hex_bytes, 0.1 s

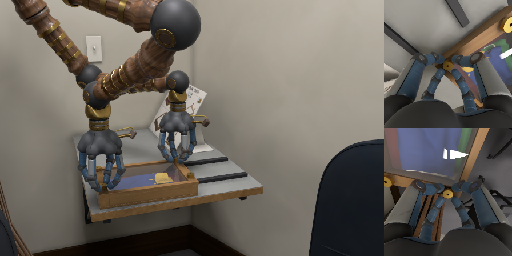R -276 515 1109, 0 100 0, -22 0 -98, 34, tips 0 -27 179, 27 0 179, 0 27 179, -27 0 178. L -47 515 1347, 0 100 0, 42 0 -91, 34, tips 0 27 179, 27 0 179, 0 -27 178, -27 -1 179. Base. Camera 587, 0 29 96, 100 -1 0

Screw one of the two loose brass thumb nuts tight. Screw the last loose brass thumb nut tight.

7FB7FA800800800800D2F800800800800800800800800800800800800800800800800800800D37800800800800800800800800800800800800800800800
